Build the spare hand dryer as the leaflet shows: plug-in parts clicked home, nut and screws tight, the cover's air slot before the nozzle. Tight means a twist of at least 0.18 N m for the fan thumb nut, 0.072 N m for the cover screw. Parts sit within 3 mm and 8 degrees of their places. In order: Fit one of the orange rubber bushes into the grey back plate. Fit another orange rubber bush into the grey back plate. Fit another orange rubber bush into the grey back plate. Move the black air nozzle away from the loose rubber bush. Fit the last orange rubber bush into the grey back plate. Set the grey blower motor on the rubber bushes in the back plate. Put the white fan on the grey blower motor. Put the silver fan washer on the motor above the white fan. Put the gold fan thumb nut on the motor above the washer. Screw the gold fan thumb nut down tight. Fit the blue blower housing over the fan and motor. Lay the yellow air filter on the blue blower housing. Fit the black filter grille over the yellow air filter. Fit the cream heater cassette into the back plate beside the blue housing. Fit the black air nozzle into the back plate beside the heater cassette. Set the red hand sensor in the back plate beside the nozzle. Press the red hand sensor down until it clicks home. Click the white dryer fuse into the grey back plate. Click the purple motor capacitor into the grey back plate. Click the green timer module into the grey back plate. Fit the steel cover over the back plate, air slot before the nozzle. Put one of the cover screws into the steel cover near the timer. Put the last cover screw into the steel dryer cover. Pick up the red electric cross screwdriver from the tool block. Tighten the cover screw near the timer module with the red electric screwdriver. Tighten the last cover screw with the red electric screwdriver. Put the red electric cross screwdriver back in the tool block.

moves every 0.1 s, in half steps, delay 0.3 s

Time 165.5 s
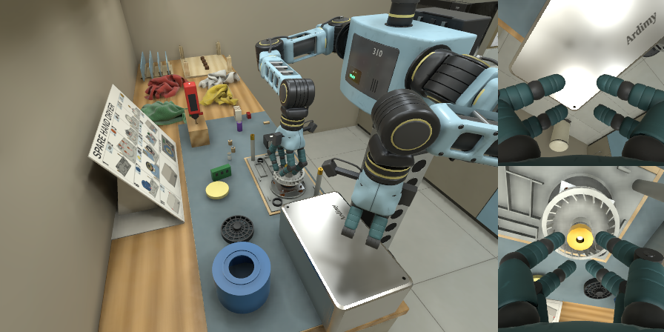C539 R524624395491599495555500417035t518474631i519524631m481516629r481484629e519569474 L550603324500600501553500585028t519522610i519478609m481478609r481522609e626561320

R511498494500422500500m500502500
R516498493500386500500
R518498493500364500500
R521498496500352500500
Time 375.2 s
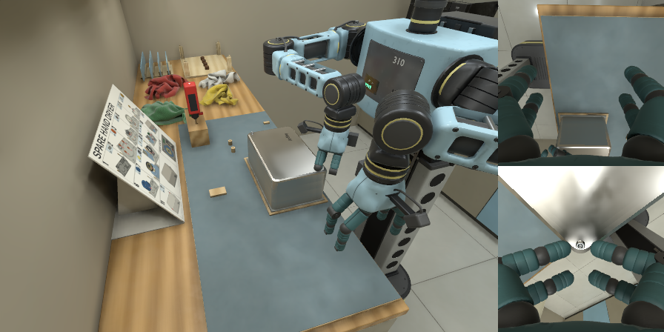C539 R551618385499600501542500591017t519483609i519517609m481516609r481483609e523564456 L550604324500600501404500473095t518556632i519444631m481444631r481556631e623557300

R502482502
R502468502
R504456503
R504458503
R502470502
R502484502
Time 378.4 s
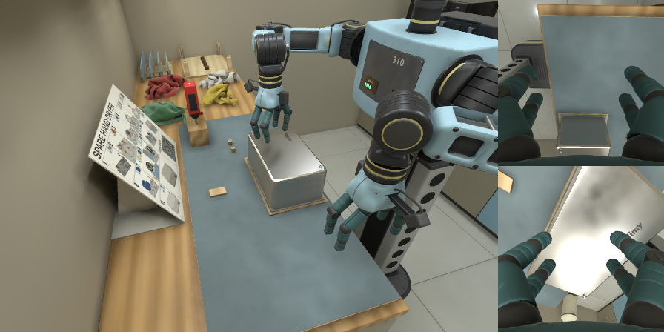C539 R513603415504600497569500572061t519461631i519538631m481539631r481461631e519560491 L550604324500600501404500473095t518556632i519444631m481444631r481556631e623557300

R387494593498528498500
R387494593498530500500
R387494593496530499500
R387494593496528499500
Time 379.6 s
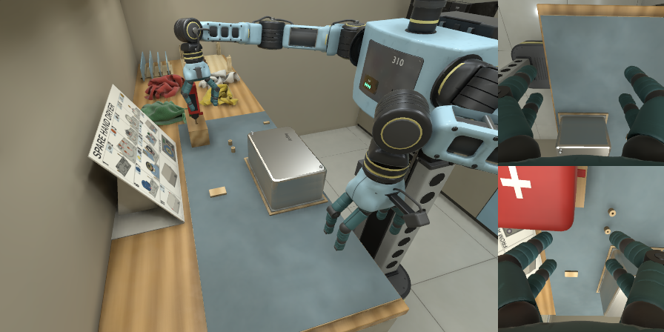C539 R457601461506599488595498532062t519461631i519539631m481539631r481461631e521559502 L550604325500600501404500473095t518556632i519444631m481444631r481556631e623557300

hold
hold
hold
hold
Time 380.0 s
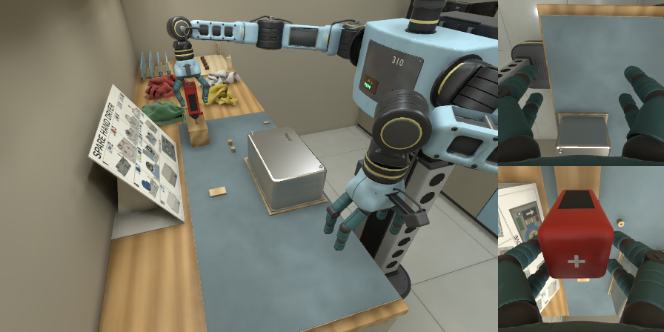C539 R451601465506599487596498527062t519461631i519539631m481539631r481461631e520558498 L550604325500600501404500473095t518556632i519444631m481444631r481556631e623557300

hold
hold
R504498499
hold
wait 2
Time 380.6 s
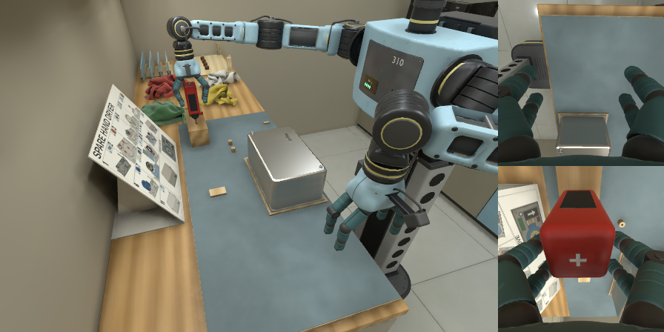C539 R451600465505599488596499526062t519461631i519539631m481539631r481461631e520558498 L550604325500600501404500473095t518556632i519444631m481444631r481556631e623557300

R496506520
R489514537500500502500
R486516552
R486514552
R493508539
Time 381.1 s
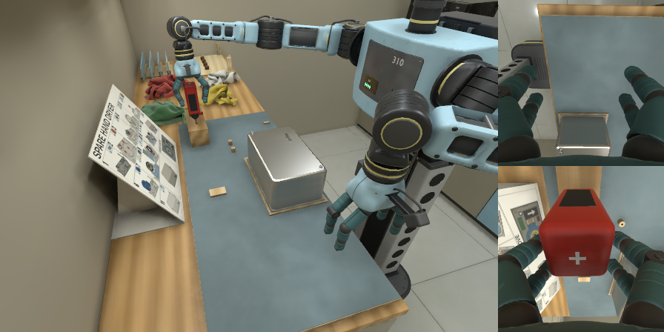C539 R451600465505599488596499527062t519461631i519539631m481539631r481461631e520558498 L550604325500600501404500473095t518556632i519444631m481444631r481556631e623557300

hold
hold
Rt500506500i500494500m500494500r500506500
Rt500512500i500488500m500488500r500512500
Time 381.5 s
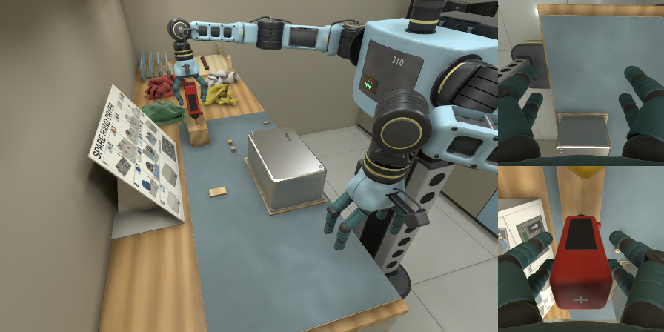C539 R449603472504599487596499526062t519461631i519539631m481539631r481461631e520558498 L550604325500600501404500473095t518556632i519444631m481444631r481556631e623557300

Rt500512500i500488500m500488500r500512500
Rt500503499i500495499m500495499r500505499
Rt500515495i500477493m500477493r500523493
Rt500524491i500465485m500465485r500535485
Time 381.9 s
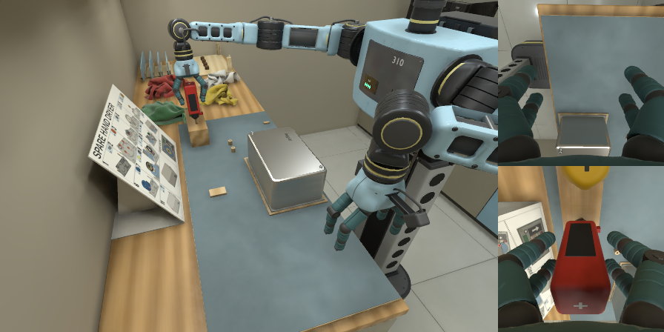C539 R448603473504599488596499527051t519467631i519534631m481534631r481466631e520558499 L550604325500600501404500473095t518556632i519444631m481444631r481556631e623557300

Rt500526490i500462482m500462482r500538482
Rt500524491i500463483m500464483r500537483
Rt500523492i500464484m500464484r500535484
Ri500465485m500465485
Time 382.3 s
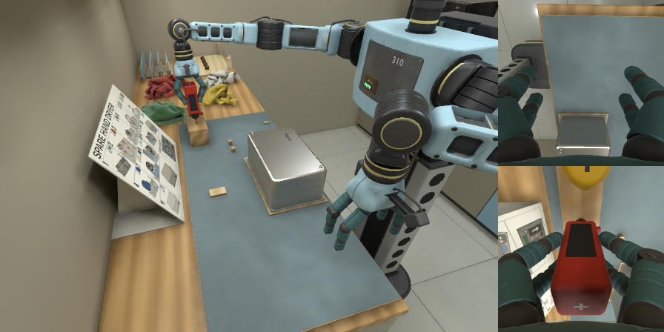C539 R448603473504599488596499527036t519474630i519526630m481526630r481474630e520559499 L550604325500600501404500473095t518556632i519444631m481444631r481556631e623557300

Rt500522492i500466485m500466485r500534485
hold
Rt500521493i500467486m500467486r500533486
hold
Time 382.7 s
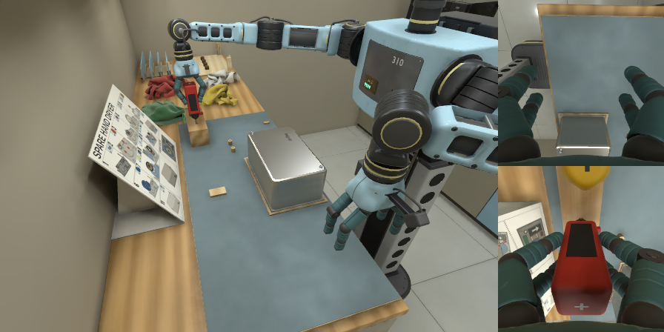C539 R448603473504599487596499527035t519475630i519526630m481526630r481474630e520559499 L550604325500600501404500473095t518556632i519444631m481444631r481556631e623557300

hold
R504496503m500468486r500532486
Rt500520493
hold
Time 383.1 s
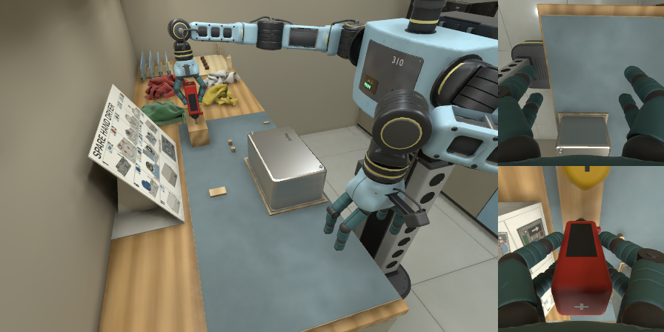C539 R448603473504599487596499527035t519475630i519526630m481526630r481474630e520559499 L550604325500600501404500473095t518556632i519444631m481444631r481556631e623557300

hold
R504472501
R504446501
R504420501
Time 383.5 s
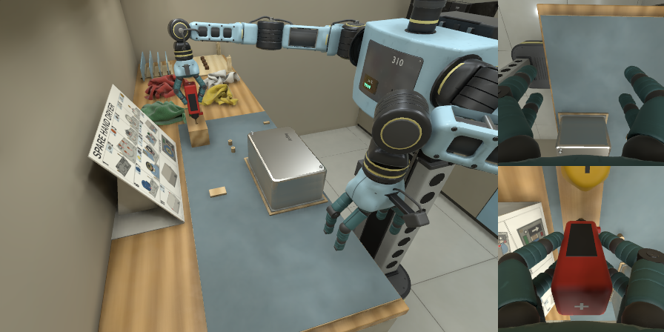C539 R448603473504599487596499527036t519475630i519526630m481526630r481474630e520559499 L550604325500600501404500473095t518556632i519444631m481444631r481556631e623557300

R504404501
R506394499
R511388496
R530388481
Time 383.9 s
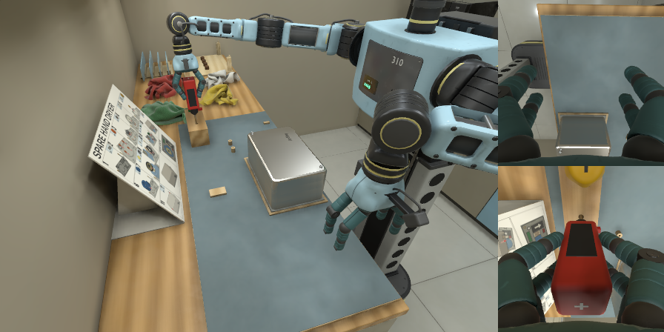C539 R448597474504599487596499526036t519475630i519526630m481526630r481474630e520556497 L550604325500600501404500473095t518556632i519444631m481444631r481556631e623557300

R556392464
R582408444
R602428436e520486577
R614452426500500500500e523480571
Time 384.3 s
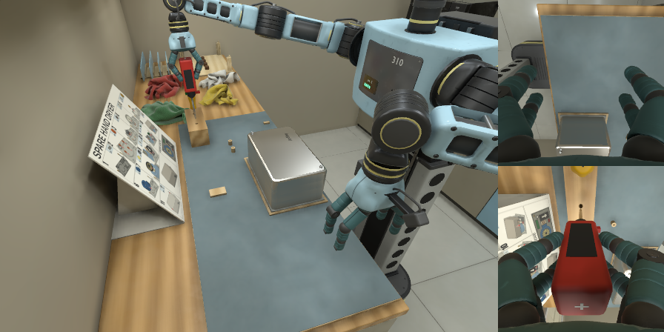C539 R449580473504599487596499526035t519475630i519526630m481526630r481474630e520546490 L550604325500600501404500473095t518556632i519444631m481444631r481556631e623557300

R619468420e527472560
R621484417e523476543
R622492415
R621502417
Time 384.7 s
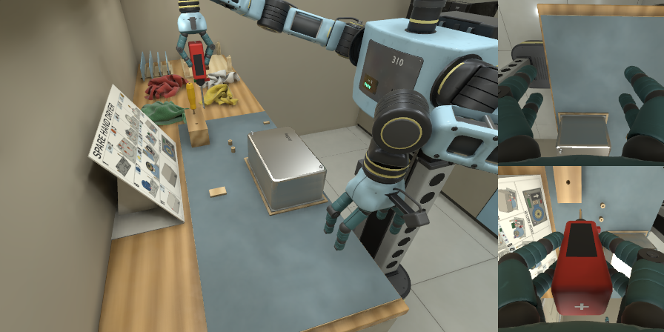C539 R462567463502599488596501526035t519475630i519526630m481526630r481474630e524543502 L550604325500600501404500473095t518556632i519444631m481444631r481556631e623557300

R619508416
R615516420
R608524424500500498500
R586532441
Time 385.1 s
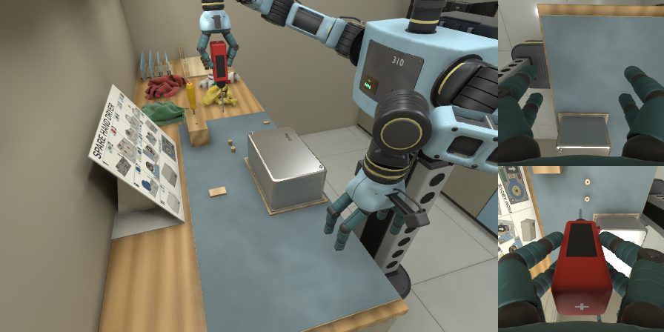C539 R481565449502599489597501526035t519475630i519526630m481526630r481474630e527540508 L550604325500600501404500473095t518556632i519444631m481444631r481556631e623557300

R563536459
R537526478
hold
hold
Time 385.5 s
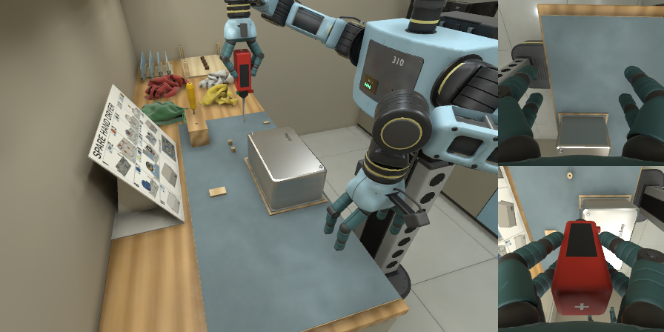C539 R498569436502599489597501526035t519475630i519526630m481526630r481474630e527540508 L550604325500600501404500473095t518556632i519444631m481444631r481556631e623557300

R504500503
hold
hold
hold
